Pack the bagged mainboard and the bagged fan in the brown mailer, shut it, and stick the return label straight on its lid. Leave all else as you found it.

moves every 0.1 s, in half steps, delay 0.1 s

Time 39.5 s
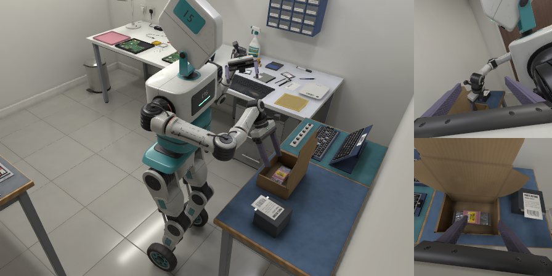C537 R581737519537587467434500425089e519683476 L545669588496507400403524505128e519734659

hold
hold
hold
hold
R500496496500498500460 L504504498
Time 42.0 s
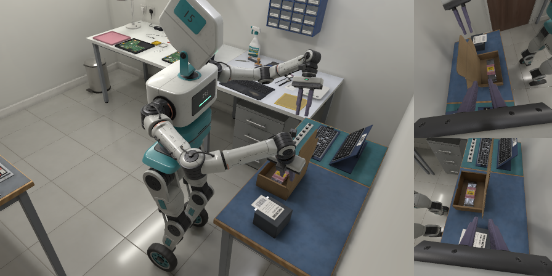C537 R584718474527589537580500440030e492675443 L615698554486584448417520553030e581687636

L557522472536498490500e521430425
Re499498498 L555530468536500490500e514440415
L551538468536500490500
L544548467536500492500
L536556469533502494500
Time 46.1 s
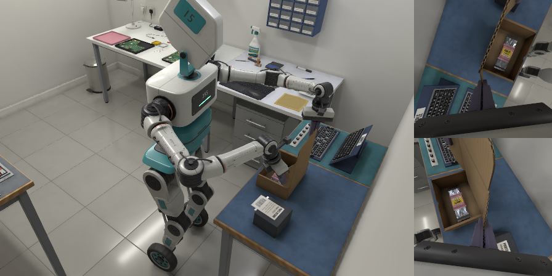C537 R586738487543589516536500407002e490683442 L626727543500600493400500506002e586678608

R497500515501538502500 L486500499500464500500
R499500514500538500500 L485500497500462500500
R500500516500536500500 L486500496500462500500
R501500515501536502500 L486500496500462500500
R501500515501536502500 L487500493500462500500
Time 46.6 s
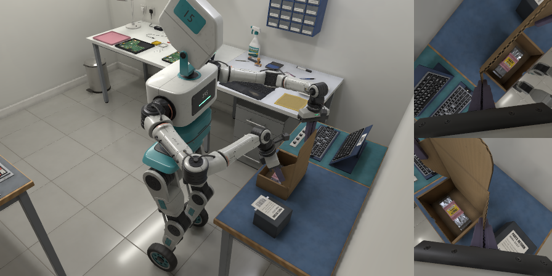C537 R585738491546589501501500400002e494683445 L623727542502600493404500472002e586680610

R501500515501536502500 L486500491500464500500
R503500514501538502500 L486500491500464500500
R504500516501538502500 L488500490498464501500
R506500515500536500500 L488500490498464501500
R508500514500536500500e535494536 L490500490499462498500
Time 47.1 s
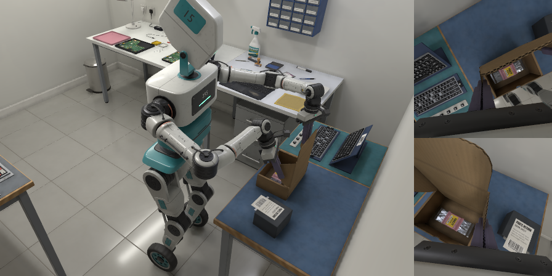C537 R585737494543589485467500406002e503683452 L619727541504600495420500440002e586681610

R507500512501536502500e533494537 L490500490500464500500
R507500512501532502500e531496538 L492498489500468500500e501492493
R506500511500528500500 L493500490497472499500e501492502
R500504509496516493500 L489504497494482492500e501504522
R496508509490506485500 L487508505487494484500
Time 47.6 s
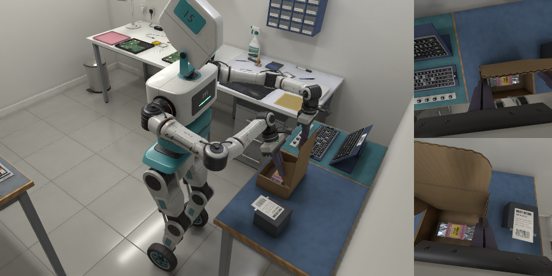C537 R587737498536589472439500421002e511682462 L617727538506600496443500418002e586680608

R490512510484500479500 L483514514483500477500
R488516511480498475500 L479516516481500474500
R487518509479498473500 L479520516478500471500
R490520510479500473500e509504513 L479522516478502471500
R490520510479500473500e518490525 L481526515479500470500
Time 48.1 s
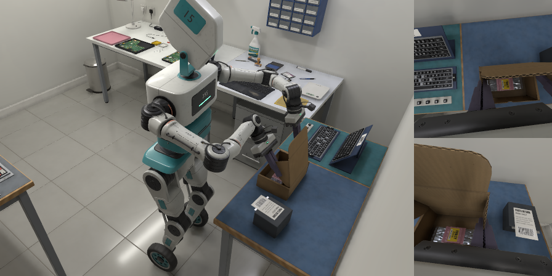C537 R585741500555571457437502422002e512685464 L612732542530593479445498416002e582688631

R490520507479500473500e523480531 L482526512479500470500
R492518506482500475500e524480532 L484522509482500475500
R496516505488500482500e521486530 L488518507485500481500
R497508504493500490500e512496523 L495510503
Re504498507 L497504499498502496500
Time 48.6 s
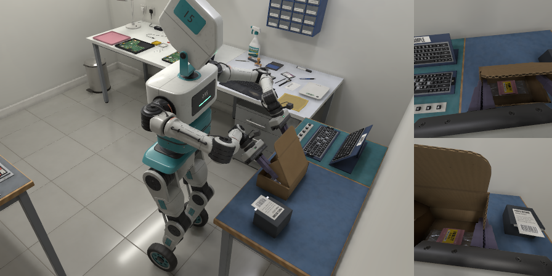C537 R583746501569549447437503422002e517682472 L608737545550579464445497417002e577693644

R500502500
hold
hold
L499500498500500500520
hold
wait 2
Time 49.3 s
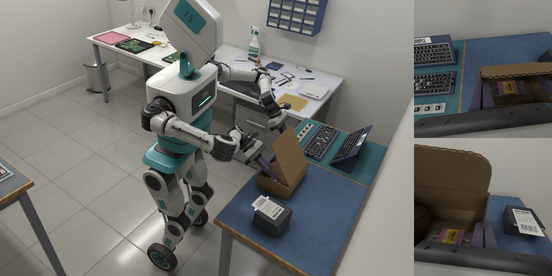C537 R583746501569548446437503422002e517682472 L607738545550578463444497417002e577693644

hold
hold
L499498503
L484486517504504500500
L467470531506508499500
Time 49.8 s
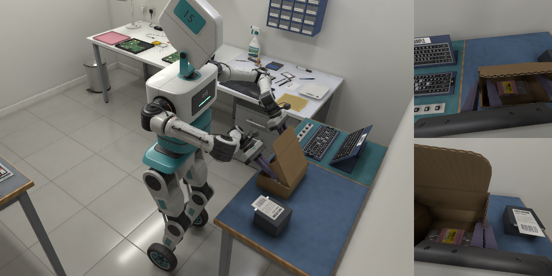C537 R583746501569549446437503422002e517682472 L607737545550578463444497417022e577693644

L459458538508512498500
L461452537509518500539
L470444529508526502500
L481434519509532504500
L490432507510536506500
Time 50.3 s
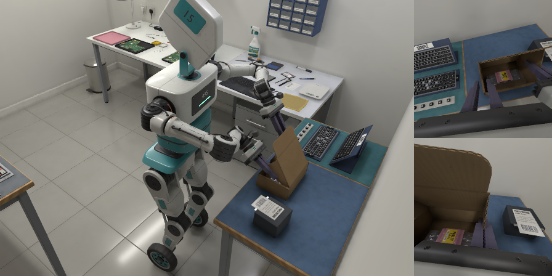C537 R583746501569549446437503422002e517682472 L598726553545581462433502426022e574685653

L499436498508538507500
L503442489507538505500
L507448480506536503500
L512452471508536502500
L515458469508538502500
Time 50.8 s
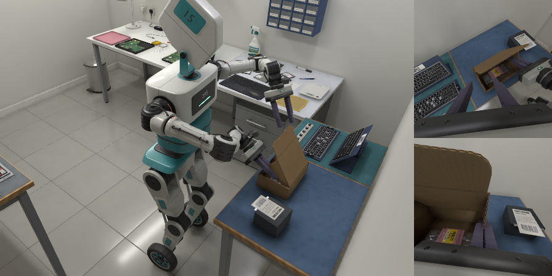C537 R583746501569549446437503422002e517682472 L597709552527585455412504454061e575678652

L519462463507538501500
L521468459507538501500
L521474455507536501500
L521478450507536501500
L520484448508536498500
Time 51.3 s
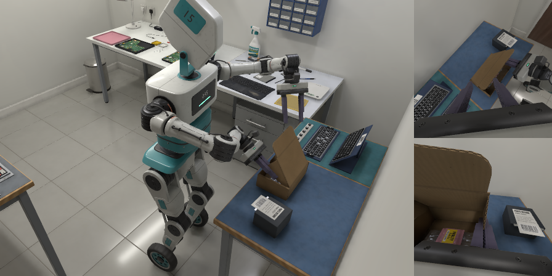C537 R583746501569549446437503422002e517682472 L602699541507589456400504491061e584674632

L520488448508538498500
L518494449508536498500
L514500449508536498500
L507508453508536498500
L501514459506536499500
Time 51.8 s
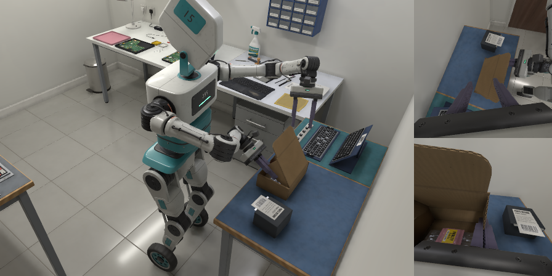C537 R583746501569549446437503422002e517682472 L606696528494592462403503523061e586670615

L491522466506536499500
L482530475508536498500
L471538488506532499500
L463544504504526500500
L460544519504514500500
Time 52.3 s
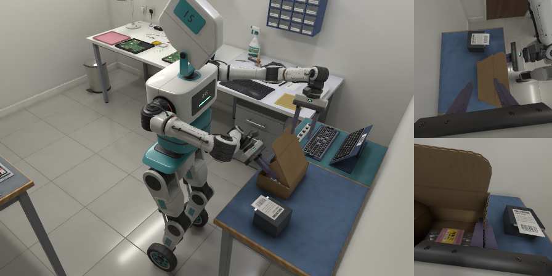C537 R583746501569549446437503422002e517682472 L602704520483595473417501556061e585671602

L461538525
L468540524500500500500
L474546519498500501497
L477552517501500502500
L483554514501500502494
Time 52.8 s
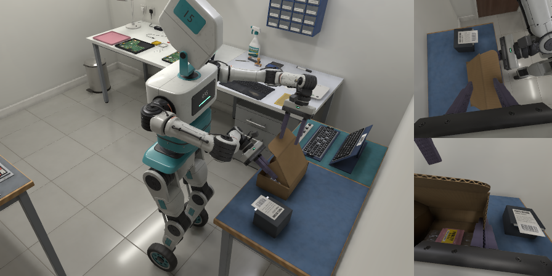C537 R582746501570547446438503422002e517682472 L593715526482595474419501559061e586679611

L492556506
L505556497
L518554488
L526546481
L520530487
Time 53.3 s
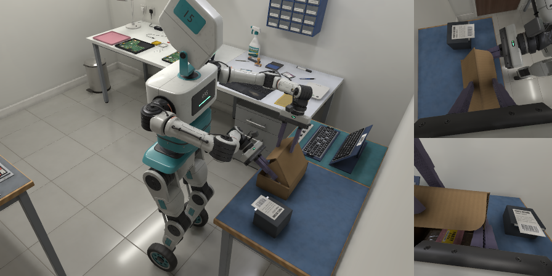C537 R583746501570548447438503422002e517682472 L593728525481595475420500560055e585685611

L511514494
hold
L504504498501500497497
L504504498501500497496
R500500500500500500518
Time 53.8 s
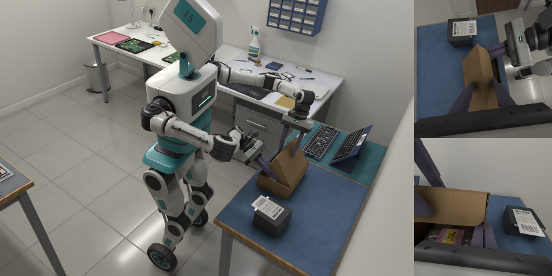C537 R583746501569549447438503422002e517682472 L595730524481595475420500560055e585685610

hold
hold
hold
hold
L502502499501500502503
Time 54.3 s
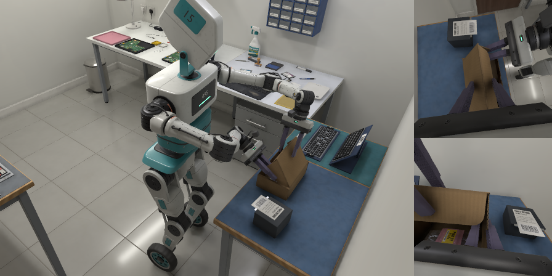C537 R583746501569549447438503422020e517682471 L595730524482595475420501560052e585685610

R496502502
R480502513501496506500e504482503
R460502524501492511500e507468510
R450500529502490512500e509456513
R444500523505490513508e503458501
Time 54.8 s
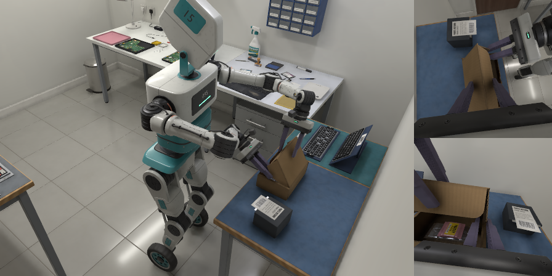C537 R575746506569553451442500419020e518676473 L595730524481595476420500560056e585685610

R437492502515490515500e477462458 Le500502500
R433482477525490514500e445458409 L503504501498498496497
R440480451530488513500 L496512505492498489500
R451482433533488514500 L489522508485500481500
R461486423533488514500 L488526511483500477508
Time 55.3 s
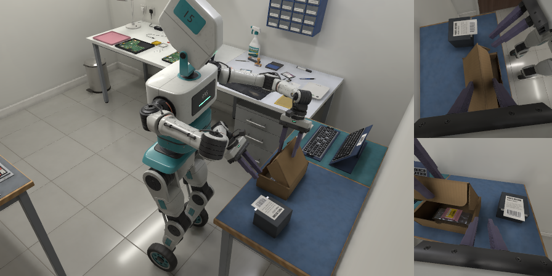C537 R559742498565570472450512414028e500665449 L594732525489595469420510559054e585687616

R465488419533490512500e327468398 L486528512483500477500
R469490417532492510500 L488530511483500477500
R472488422534492509500 L488530511484500479500e485516553
R475490427537494505500 L490530507484500479500e484514551
R477492433538496503500e366526488 L490532507485500476500
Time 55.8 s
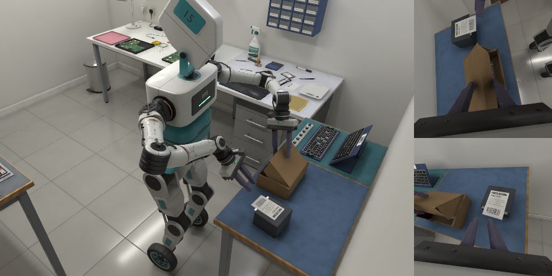C537 R551739479560580499455533417028e462660432 L591738527508589455424534555055e582691630

R480496441536498499500 L492532506485500476500
R482500449535500497500 L494532506484500479500
R484502458536500495500 L496530505486500483500
R487504466536500495500 L496526505492500489500
R488506473534502491500 L497514504502500504500
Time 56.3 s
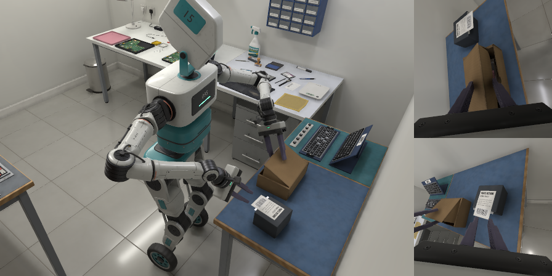C537 R546738464563574526457560433028e434667432 L589745529525578443434557549055e577697641

R489508479535504488500 L497504504514500517500
R491510484535504488500 L499498503519500524500
R494510489534502487500 L499498503518500525500
R494512494532502483500 L499498503518500525500
R496514497532504483500 L499498503519500526523
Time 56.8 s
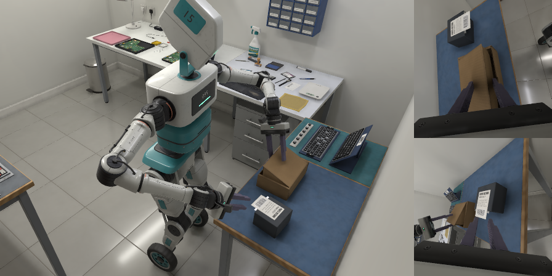C537 R543741459571555545464582457028e427674433 L588745529512587452426540554056e579695637

R498516501531504481500 L492500506518500525500
R500516504530504479500 L485506510517500523500
R501516506530504479500 L483520511512500514500
R501516506528504480500 L485532510506500506500
R502510504517504486500 L489538508
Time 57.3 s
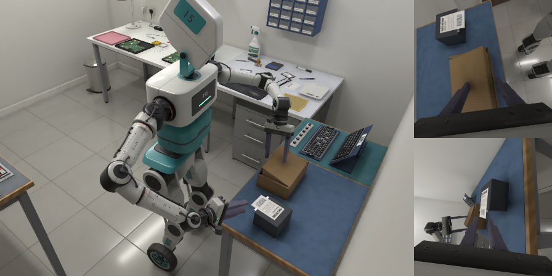C537 R543746460580524554480597486028e430683433 L585748531496593464421519559079e581694630

L492534506
L496522505
L496504502
L498474501
L500442500
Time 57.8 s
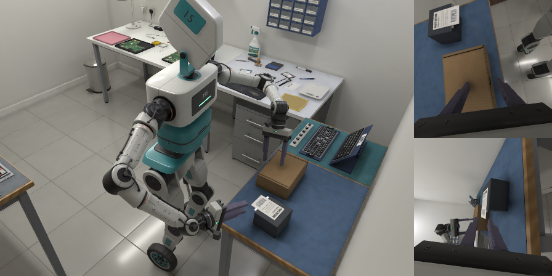C537 R543746460582521554482598489028e431684433 L584750532495593465421518559078e581695631

L502428499
L500434500
L500460500501500502500
hold
hold
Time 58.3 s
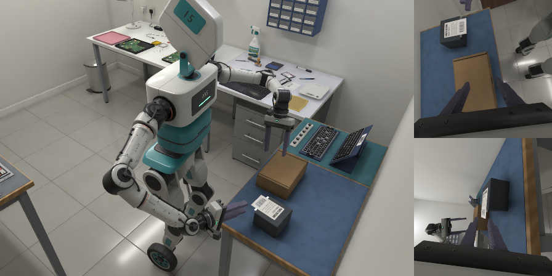C537 R543746460582521554482598489028e431684433 L584737532495594465421518559078e582690629

L500500500
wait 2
R519506515
R537512528
R544514531e538514495
R540512528
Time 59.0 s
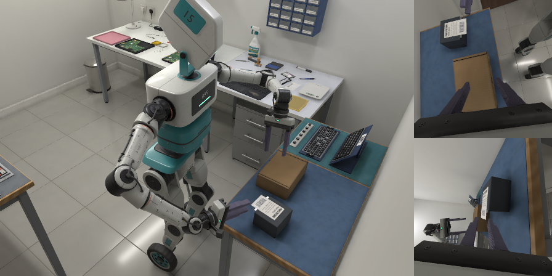C537 R548748464581521554482598489028e436687433 L584737532495594465421517559078e582690629

R539510527499500498500
R536510524499500498472
R524506515500500500500
hold
hold
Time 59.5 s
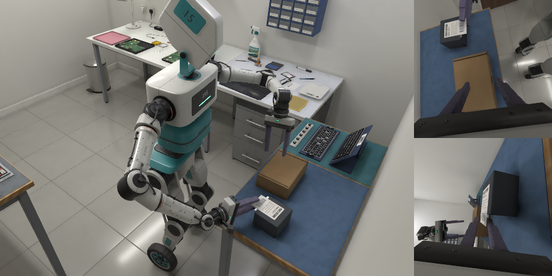C537 R557750469582520554483598489028e442690433 L584737532495594465421517559078e582690629

hold
hold
hold
hold
hold
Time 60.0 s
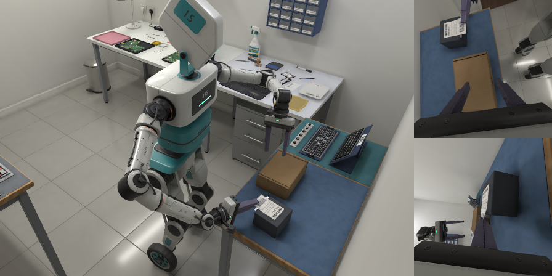C537 R557750469582520554483598489001e442690433 L584737532495594465421517559078e582690629

R501486502 L510498493501484502500
R501468502501500502500 L519496485499468503500
R500454500507500505500 L523496483497462504500
R499448498515502510500 L521496484498462505500
R500444500521500514500 L523496483500462504500
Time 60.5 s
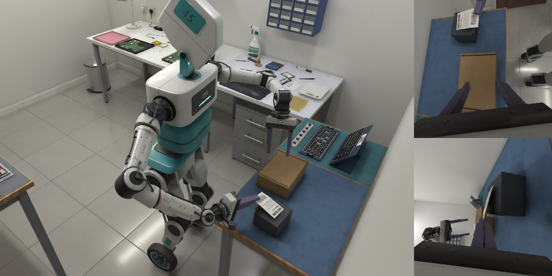C537 R557741470581520555479598494000e440685432 L588736529501593464408515536078e583690627

R500446500525500514500 L523496483500462504500
R500466500 L522496486500462504500
R498488505505500502500 L522496486499462503500
R494486535 L521496484497462504500
R490476566499502498500 L522496486498462505500
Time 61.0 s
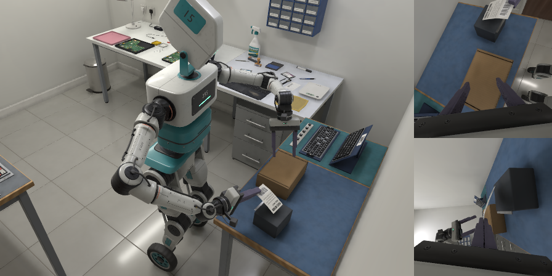C537 R556733473580518557474596506000e437682432 L594735525510593466401511501078e584690621

R489472590 L522494486500462504500
R489472599499502498500 L522494486499462503500
R491478602499502498500 L521496484499462503500
R497484604500500496500 L522496486498464505500
R503494598 L520496487497466504500
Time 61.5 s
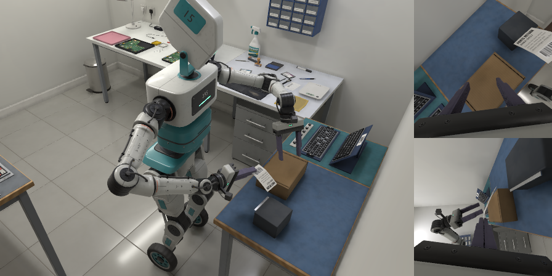C537 R554726499581517555476597505000e435687433 L600734521517594470406506466078e584689614

R507502589502498499500 L518498488499468503500
R515506587504498498500 L517498489499468503500
R527514592505496497500e535614545 L518496488500466504500
R544520590507494496500e556606549 L520496487500464504500
R560522579507492496500e578578544 L522496486500462504500
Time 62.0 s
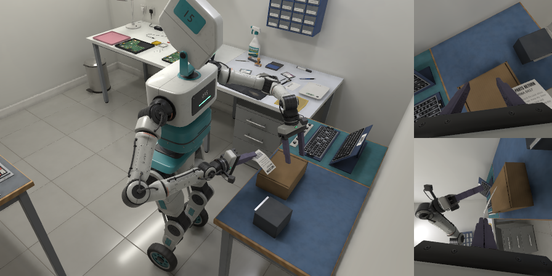C537 R560729524580513559477597508000e444714442 L605733518522594476422503438078e584688606

R578522556504492495500e596536526 L522496486499462503500
R590522529502492492500 L520496487499462503500
R594522502500494491500 L515498490499472503500
R586522479497496495500e595450495 L509498495499486503500
R561516474496498497500
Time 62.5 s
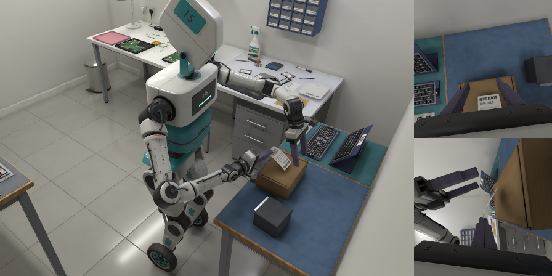C537 R581734531577507564483598510000e467715445 L610732515525595482442500419078e584687599

R526508486
R506502494497500499500
hold
hold
hold
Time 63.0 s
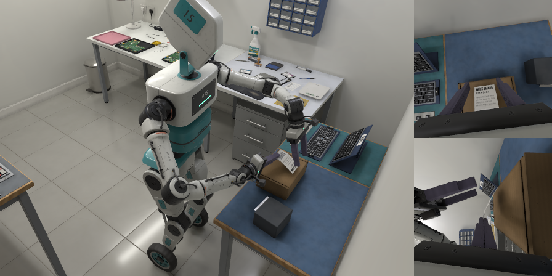C537 R587736528576508564484598508000e475709445 L610732515525595482442500418078e584687599

hold
R497516495 L498500501500500500460
R495532491501500502500 L500500500500500500460
R494536494 L500500500500500500460
R493532499502498504500 L500506500
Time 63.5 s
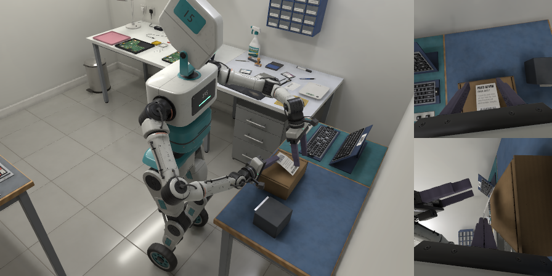C537 R586740527576508564483598508000e475710445 L610732515525595482442500418071e584687599

R490530503502498504500 L496534500499500498461
R491524505504500503500 L492564498
R496516505 L492576498
R498504501501500502500 L494570497
L497552499
